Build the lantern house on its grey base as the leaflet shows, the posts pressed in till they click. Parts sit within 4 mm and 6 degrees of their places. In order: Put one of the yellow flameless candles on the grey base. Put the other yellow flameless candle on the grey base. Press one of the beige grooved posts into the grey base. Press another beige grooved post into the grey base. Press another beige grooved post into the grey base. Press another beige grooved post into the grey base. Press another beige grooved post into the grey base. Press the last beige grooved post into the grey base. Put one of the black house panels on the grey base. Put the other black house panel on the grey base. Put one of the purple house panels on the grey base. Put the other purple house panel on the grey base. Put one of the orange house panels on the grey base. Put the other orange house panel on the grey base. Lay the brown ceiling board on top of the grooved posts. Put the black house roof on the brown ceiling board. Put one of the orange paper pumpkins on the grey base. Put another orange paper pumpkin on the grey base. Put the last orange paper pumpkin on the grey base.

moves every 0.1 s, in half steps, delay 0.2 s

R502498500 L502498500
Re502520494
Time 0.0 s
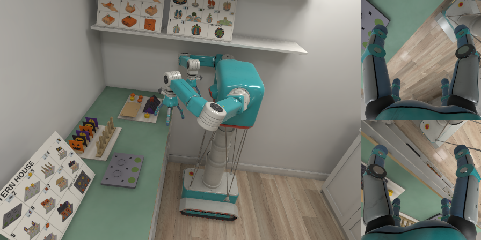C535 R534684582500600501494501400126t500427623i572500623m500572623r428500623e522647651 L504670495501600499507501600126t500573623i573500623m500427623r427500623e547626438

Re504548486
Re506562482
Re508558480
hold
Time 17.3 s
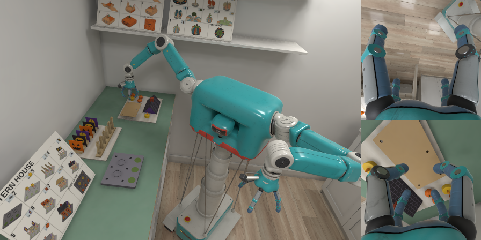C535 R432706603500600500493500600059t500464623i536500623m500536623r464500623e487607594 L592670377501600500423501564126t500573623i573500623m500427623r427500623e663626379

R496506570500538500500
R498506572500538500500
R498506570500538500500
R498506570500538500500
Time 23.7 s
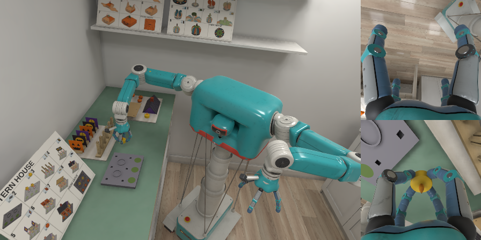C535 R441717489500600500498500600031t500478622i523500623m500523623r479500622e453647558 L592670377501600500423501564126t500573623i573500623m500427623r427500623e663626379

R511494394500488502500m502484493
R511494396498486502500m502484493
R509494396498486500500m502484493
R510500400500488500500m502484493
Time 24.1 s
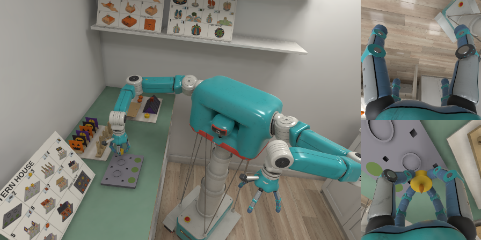C535 R443716466500600500488500599031t500478622i523500623m500523623r479500622e451654537 L592670377501600500423501564126t500573623i573500623m500427623r427500623e663626379

R510512408500488500500m503484493
R506524434m503484493
R503534472498496502500m503484493
R502528496m503484493
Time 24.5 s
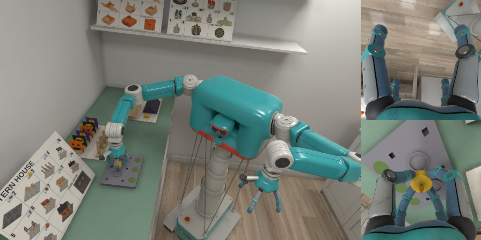C535 R445719446500600500480500598031t500478622i523500623m500523623r479500622e455658518 L592670376501600500423501564126t500573623i573500623m500427623r427500623e663626379

R500512504m503484493
Rm503484493
Rm503484493
Rm503484493r513500495
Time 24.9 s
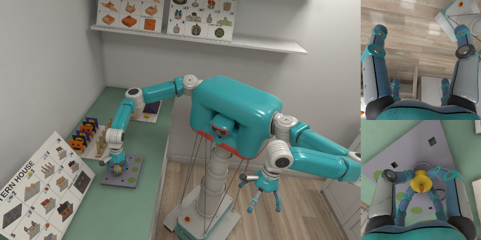C535 R445723446500600499479500598031t500478622i523500623m500523623r479500622e456660517 L592670377501600500423501564126t500573623i573500623m500427623r427500623e663626379

R498504500m503484493
R494516496502500500500m503484493
R494522496m503484492
R496518498m503484492
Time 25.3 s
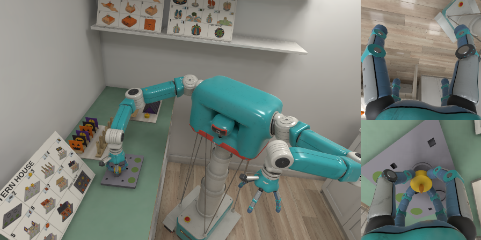C535 R444725445500600500479500598031t500478623i523500623m500523623r478500623e456661516 L592670377501600500423501564126t500573623i573500623m500427623r427500623e663626379

R498510502m503484492
Rm503484493
Rm503485493
R502500500m503485493
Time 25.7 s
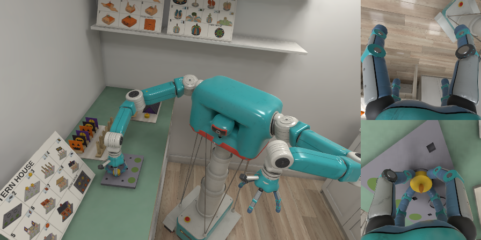C535 R444728445500600500479500598031t500478623i523500623m500522622r478500623e457662515 L592670377501600500423501564126t500573623i573500623m500427623r427500623e663626379

Rm503485493
Rt500505498i492500497m502492497r507500498
Rt500499500i499500500m500499500r501500500
Rt500498500i501500500m500501500r498500500
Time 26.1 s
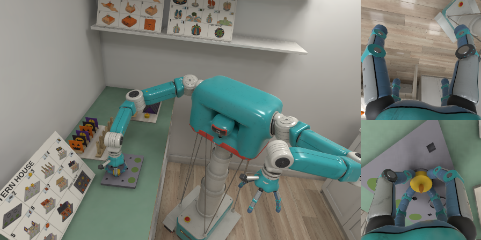C535 R444728445499600500479500598031t500478623i523500623m500523622r478500623e457662515 L592670377501600500423501564126t500573623i573500623m500427623r427500623e663626379

Rt500497500i502500500m500503500r497500500
Rt500497500i503500500m500504500r496500500
Rt500493500i508500500m500509500r491500500
Rt500490500i510500500m500512500r488500500
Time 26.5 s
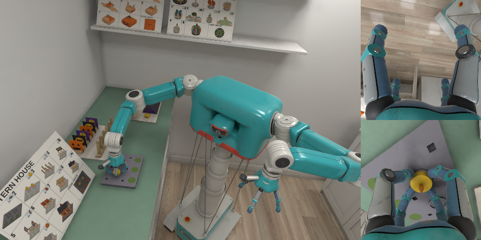C535 R444728445500600500479499598037t500475623i526500623m500525622r476500622e457662515 L592670377501600500423501564126t500573623i573500623m500427623r427500623e663626379

Rm500508500r491500500
hold
hold
R500486502
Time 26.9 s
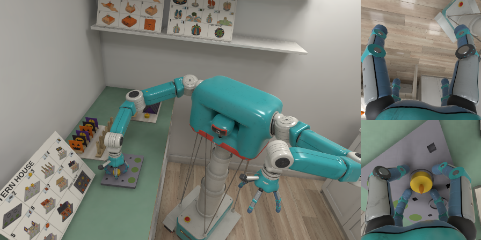C535 R444728445500600500479500598056t500465623i535500623m500535623r465500623e457662515 L592670377501600500423501564126t500573623i573500623m500427623r427500623e663626379

R500464502
R502440508
R503422524500504498500
R505428548500510498500
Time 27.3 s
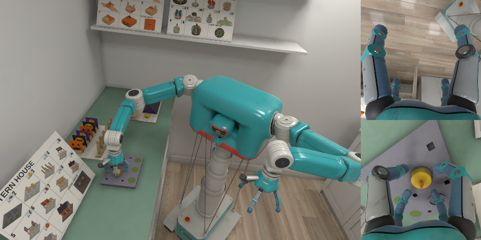C535 R444722446500600500479500598057t500465623i535500623m500535623r465500623e456659516 L592670377501600500423501564126t500573623i573500623m500427623r427500623e663626379

R508458580500518500500
R510486602500522500500
R511494608500524500500
R513498608500524500500
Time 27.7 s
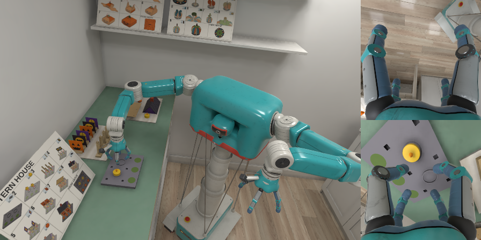C535 R445712461500600500491500600057t500465623i535500623m500535623r465500623e452653533 L592670377501600500423501564126t500573623i573500623m500427623r427500623e663626379

R513498606500524500500
R511498606502524498500
R511498606500524498500
R511498608500524500500
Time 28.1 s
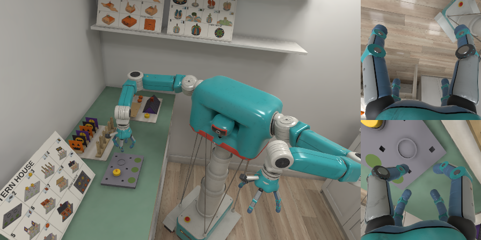C535 R447712483500600500509500600057t500465623i535500623m500535623r465500623e452648555 L592670377501600500423501564126t500573623i573500623m500427623r427500623e663626379

R513498606500524500500
R513498606500524498500
R511498606502524498500
R511498606502524500500
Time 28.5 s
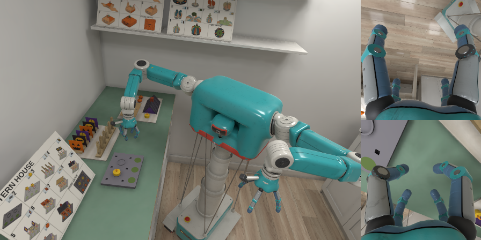C535 R450713506500600499527501596057t500465623i535500623m500535623r465500623e459636575 L592670377501600500423501564126t500573623i573500623m500427623r427500623e663626379

R511498606500524500500
R513498606500524500500
R513498606500524500500
R515498606500524498500
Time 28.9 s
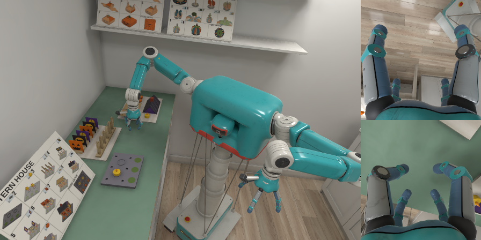C535 R452713529500600500544500590057t500465623i535500623m500535623r465500623e471619587 L592670377501600500423501564126t500573623i573500623m500427623r427500623e663626379

R517498606500524498500e558436517
R521498604500524500500e556446513
R525498603500524500500
R531500603502524500500
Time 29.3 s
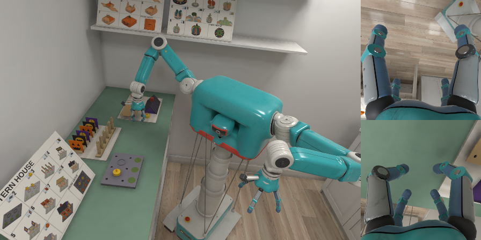C535 R456712551500600499559500580057t500465623i535500623m500535623r465500623e484604590 L592670377501600500423501564126t500573623i573500623m500427623r427500623e663626379

R532498601500524500500
R534504595500522500500
R532514587500520500500
R525528561500514500500
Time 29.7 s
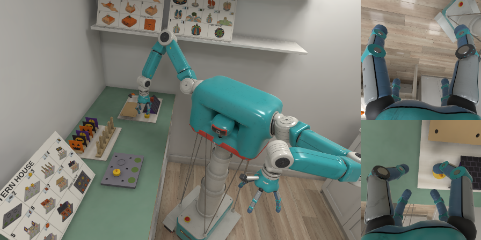C535 R462713573500600500573500569057t500465623i535500623m500535623r465500623e494596591 L592670377501600500423501564126t500573623i573500623m500427623r427500623e663626379

R511536528
R504530506502502498500
R500514500
R500502500500500500500
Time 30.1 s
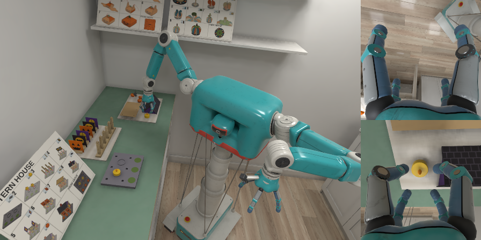C535 R466720581500600500577500564057t500465623i535500623m500535623r465500623e491599591 L592670377501600500423501564126t500573623i573500623m500427623r427500623e663626379

hold
hold
R498516500t500504500i495500500m500496500r504500500
R498536498
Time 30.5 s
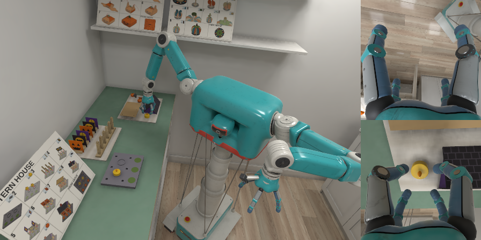C535 R466720581500600500577500564057t500465623i535500623m500535623r465500623e490599591 L592670377501600500423501564126t500573623i573500623m500427623r427500623e663626379

R500542498t500504500i495500500
R500536498t500504501i495500500m500496501r504500501
R502520500t500504501i495500500m500496501r504500501
Rt500505500i495500500m500496500r504500500
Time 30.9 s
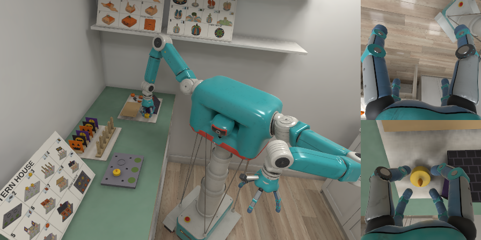C535 R465728581500600500577500564048t500470623i530500623m500531623r469500623e483605590 L592670377501600500423501564126t500573623i573500623m500427623r427500623e663626379

Rt500506500i495500500m500495500r505500500
Rt500506500i495500500m500495500r506500500
Rt500506500i495500500m500495500
Rt500506500i495500500m500495500r505500500
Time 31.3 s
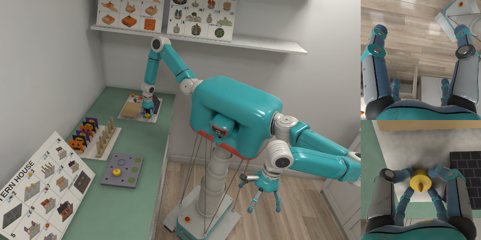C535 R466729581500600500577500564037t500476624i524500623m500526623r474500623e483606590 L592670377501600500423501564126t500573623i573500623m500427623r427500623e663626379

Rt500502500i499500500m500499500r501500500
Rt500505497i493500497m500492497r508500497
Rt500510495i486500494m500486494r514500494
R500496500t500513494i483500492m500482492r518500492
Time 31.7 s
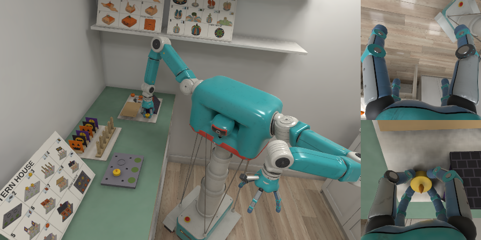C535 R466729580500600500577500564033t500478624i523500624m500525624r476500624e483606590 L592670377501600500423501564126t500573623i573500623m500427623r427500623e663626379

R500478502
R496458496r516500493
R479454472t500511495e526480507
R459464447
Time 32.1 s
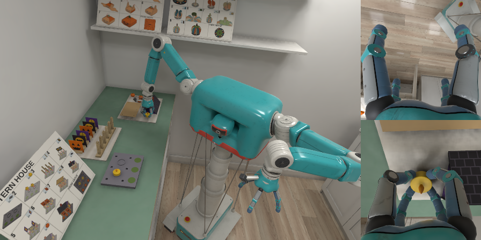C535 R465725580500600500577500564031t500479623i521500623m500524623r477500623e486603590 L592670377501600500423501564126t500573623i573500623m500427623r427500623e663626379

R442480429
R436492422
R434496416
R436496412
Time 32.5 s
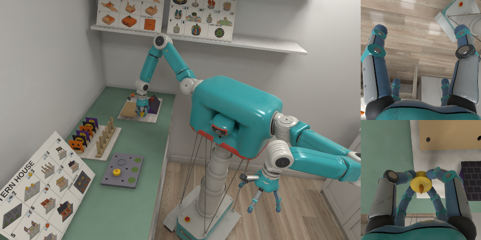C535 R454721566501600500577500564031t500479623i521500623m500523623r477500623e484605590 L592670377501600500423501564126t500573623i573500623m500427623r427500623e663626379

R444494407
R452494405
R462494401
R470494399
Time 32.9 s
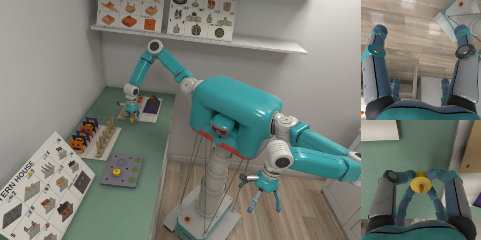C535 R442720546501600500577500564031t500479623i521500623m500523623r477500623e474617588 L592670377501600500423501564126t500573623i573500623m500427623r427500623e663626379

R479494394
R489494392
R499494392
R507494394e459556439
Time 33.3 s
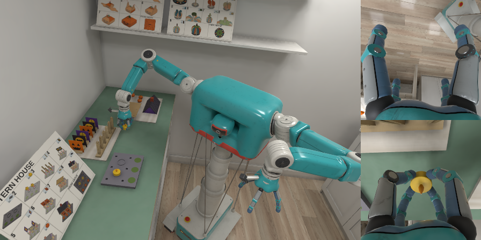C535 R437719524500600500577500564031t500479623i521500623m500523623r477500623e464631581 L592670377501600500423501564126t500573623i573500623m500427623r427500623e663626379

R513492394e462546431
R517492394e464544427
R519494395e472550425
R519492393e476544417
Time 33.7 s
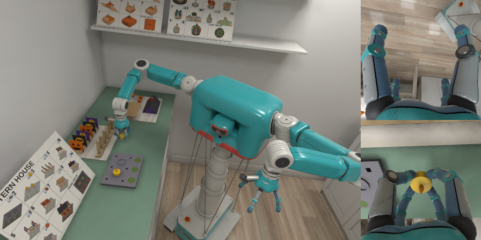C535 R439719500500600500577500564031t500479623i521500623m500523623r477500623e456642567 L592670377501600500423501564126t500573623i573500623m500427623r427500623e663627379

R519492393
R519494395
R518504404
R514516418
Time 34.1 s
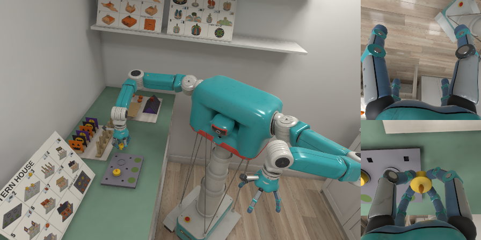C535 R443718477500600500577500564031t500479623i521500623m500523623r477500623e452651548 L592670377501600500423501564126t500573623i573500623m500427623r427500623e663626379

R509528450
R506534482
R502524502
hold
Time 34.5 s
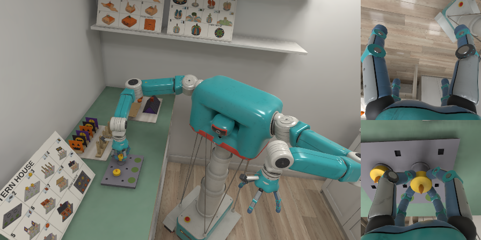C535 R445723465500600500577500564031t500479623i521500623m500523623r477500623e452656536 L592670377501600500423501564126t500573623i573500623m500427623r427500623e663626379

hold
hold
R498506498
R496516498
R498518498
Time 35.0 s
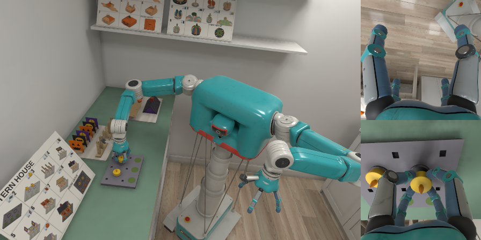C535 R445725466500600500577500564031t500479623i521500623m500523623r477500623e452657536 L592670377501600500423501564126t500573623i573500623m500427623r427500623e663626379

R500512500
hold
hold
Rt500506498i492500497m500491497r508500497
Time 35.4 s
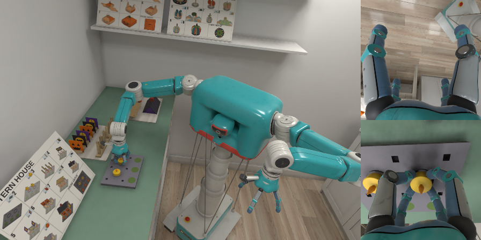C535 R444728465500600500577500564031t500479623i521500623m500523623r477500623e452659535 L592670377501600500423501564126t500573623i573500623m500427623r427500623e663626379

Rt500501500i499500500m500500501r501500500
Rt500499500i501500500m500502500r499500500
R502502502t500497500i503500500m500503500r497500500
Rt500496500i504500500m500504500r497500500
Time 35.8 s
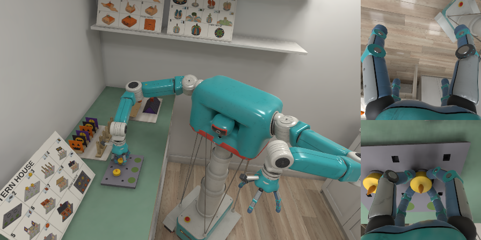C535 R444728465500600500577500564033t500478624i523500623m500524623r476500623e452659535 L592670377501600500423501564126t500573623i573500623m500427623r427500623e663626379

Rt500491499i509500500m500509500r492500499
Rt500488499i515500500m500515500r490500499
Ri511500500m500515500r492500500
Rt500495500i506500500m500505500
